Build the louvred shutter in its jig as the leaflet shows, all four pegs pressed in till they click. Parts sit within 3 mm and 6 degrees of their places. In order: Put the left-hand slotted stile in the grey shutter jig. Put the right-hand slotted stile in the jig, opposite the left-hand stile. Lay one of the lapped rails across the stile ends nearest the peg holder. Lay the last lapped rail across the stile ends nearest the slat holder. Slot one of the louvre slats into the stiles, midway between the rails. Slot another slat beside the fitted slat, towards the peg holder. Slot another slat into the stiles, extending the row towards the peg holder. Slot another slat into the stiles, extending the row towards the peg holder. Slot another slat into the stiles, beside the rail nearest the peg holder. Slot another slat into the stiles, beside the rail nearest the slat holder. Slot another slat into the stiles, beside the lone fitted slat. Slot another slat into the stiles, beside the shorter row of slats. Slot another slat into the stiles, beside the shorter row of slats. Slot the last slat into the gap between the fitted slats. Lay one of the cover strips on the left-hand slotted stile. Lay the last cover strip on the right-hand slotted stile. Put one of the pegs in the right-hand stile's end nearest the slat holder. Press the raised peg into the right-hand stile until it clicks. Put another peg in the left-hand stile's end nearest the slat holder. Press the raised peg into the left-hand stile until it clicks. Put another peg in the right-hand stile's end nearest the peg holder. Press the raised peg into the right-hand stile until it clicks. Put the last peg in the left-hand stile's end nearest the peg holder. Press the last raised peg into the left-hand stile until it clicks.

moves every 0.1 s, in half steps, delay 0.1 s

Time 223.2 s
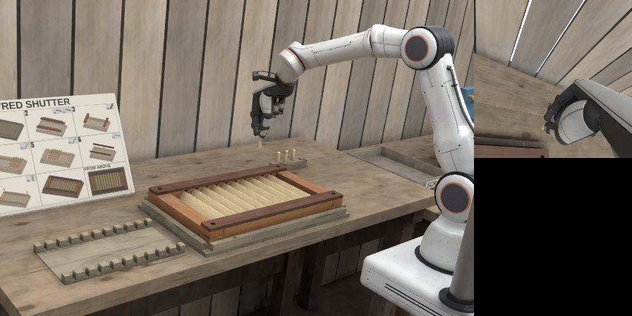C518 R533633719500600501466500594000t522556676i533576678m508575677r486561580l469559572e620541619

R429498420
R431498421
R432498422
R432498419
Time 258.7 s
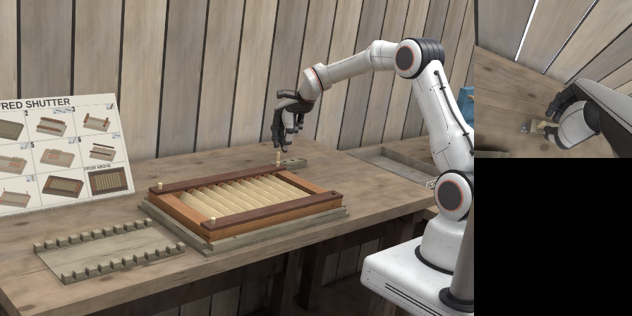C518 R555652750500600500466500594020t521546677i534587678m509587678r486557594l469555584e621550638

R495530496
R501518498
R504504498502500501500
hold
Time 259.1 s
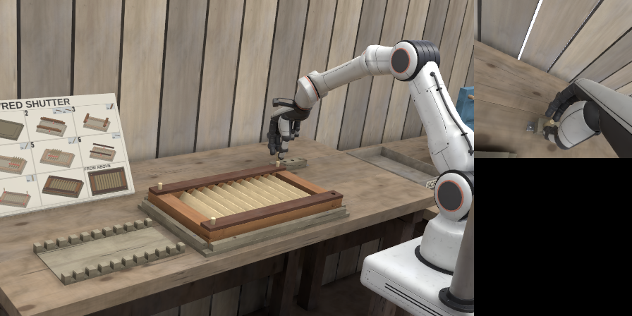C518 R554658749500600500466500594020t521546677i534587678m509587678r486557594l469555584e620552639

R501498498t500503500i500497500m500498500
Rt500505500i500494500m500496500
Rt500505500m500496500
Rt500505500i500494500m500496500
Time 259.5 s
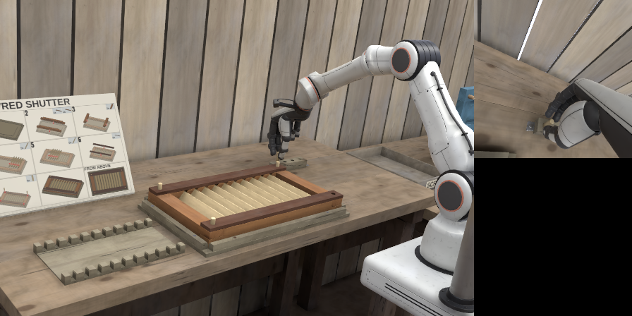C518 R554658749500600500466500594015t522548677i534584678m509586678r486557594l469555584e620552639

Rt500505500i500494500m500496500
Rt500505500i500494500m500496500
Rt500505500i500494499m500495500
Rt500501499i500498499m501500500
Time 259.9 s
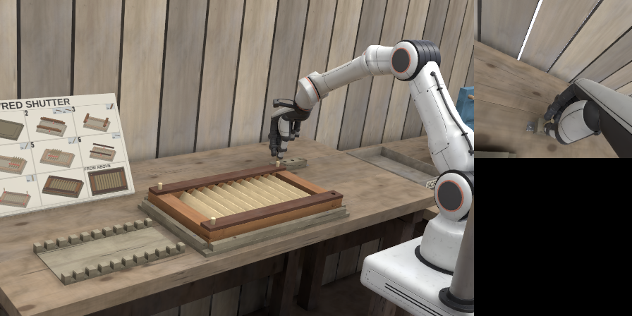C518 R554658749500600500466499594004t522554677i534577679m509581678r486557594l469555584e620552639

Rt500505498i499498499m500498499r500500498l501500499
Rt501510496i499497498m500496497r500500496l501501496
Rt501513496i498495498m499494497r500500496
Rt501511496r500500496l501501496
